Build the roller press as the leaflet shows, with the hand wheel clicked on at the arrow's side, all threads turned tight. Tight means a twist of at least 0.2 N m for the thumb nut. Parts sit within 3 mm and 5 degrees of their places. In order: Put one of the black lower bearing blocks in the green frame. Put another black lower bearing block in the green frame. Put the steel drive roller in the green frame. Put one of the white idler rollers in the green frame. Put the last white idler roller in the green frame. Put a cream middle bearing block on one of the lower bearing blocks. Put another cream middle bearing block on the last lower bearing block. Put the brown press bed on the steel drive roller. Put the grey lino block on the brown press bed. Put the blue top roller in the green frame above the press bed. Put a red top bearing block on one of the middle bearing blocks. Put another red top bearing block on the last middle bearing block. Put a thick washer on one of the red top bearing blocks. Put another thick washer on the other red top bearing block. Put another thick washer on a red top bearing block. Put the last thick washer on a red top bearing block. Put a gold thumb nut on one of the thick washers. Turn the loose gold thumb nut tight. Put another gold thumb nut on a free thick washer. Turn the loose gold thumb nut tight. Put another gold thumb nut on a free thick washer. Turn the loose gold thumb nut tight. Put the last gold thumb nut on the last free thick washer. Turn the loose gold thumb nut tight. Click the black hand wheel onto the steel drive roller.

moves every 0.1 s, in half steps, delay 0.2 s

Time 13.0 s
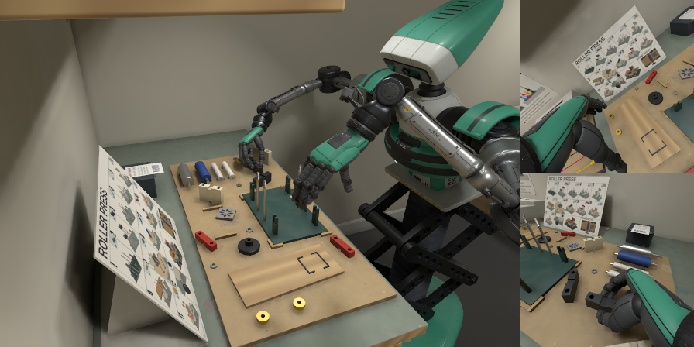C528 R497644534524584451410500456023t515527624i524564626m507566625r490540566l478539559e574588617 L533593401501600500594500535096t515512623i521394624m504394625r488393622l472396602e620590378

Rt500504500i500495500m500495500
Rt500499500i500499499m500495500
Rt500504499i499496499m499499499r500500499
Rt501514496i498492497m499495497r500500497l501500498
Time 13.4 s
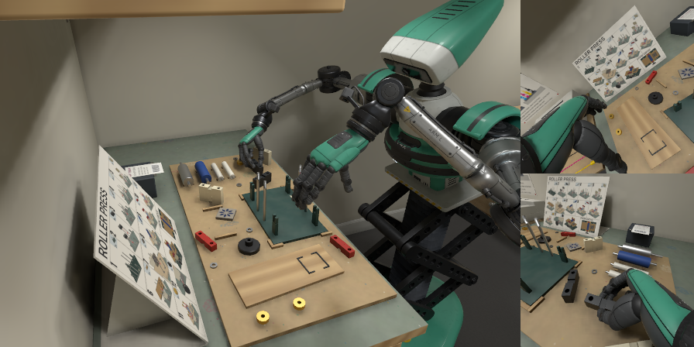C528 R497644534524584451410500456016t515529625i524559626m507561626r490540566l478539559e574588617 L533593401501600500594500535096t515512623i521394624m504394625r488393622l472396602e620590378

Rt502524492i498488496m499492495
R500494500t503526490i498487495m499489495r500500497l501501497
R501484502i498486495r500500497
R503464497r500500497l501500498
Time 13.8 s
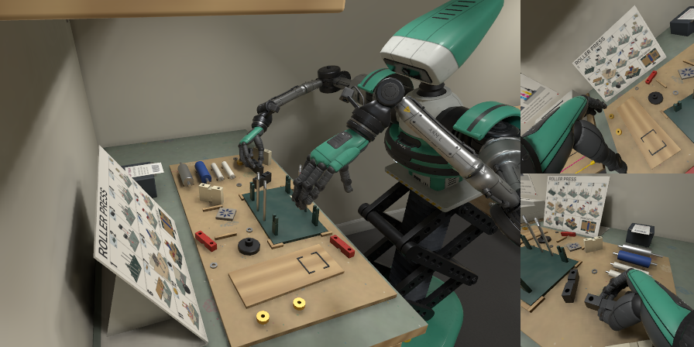C528 R497644534524584452410500456013t515531624i524558626m506560625r490540564l479539558e574588617 L533594401501600500594499535096t515512623i521394624m504394625r488393622l472396602e620590378

R506436489t503524491r500500497l500500498
R516418471500502500500m500488495r500500497l500500498
R535426439500504500500
R550440413500504500500r500501497l500501498
